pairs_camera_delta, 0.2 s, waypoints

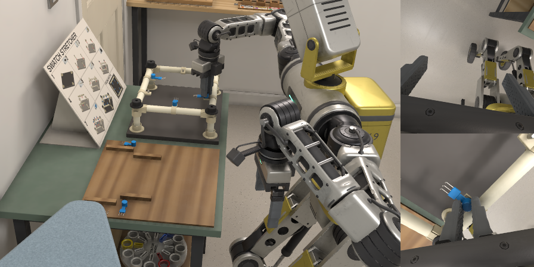R 21 -137 1719, -5 85 53, 66 -37 66, 14. L 139 145 1095, -5 85 53, -11 -53 84, 110. Base. Camera 920, 5 -85 -53

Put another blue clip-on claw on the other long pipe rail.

R: position x=+1 y=+0 z=-1 grip=+10
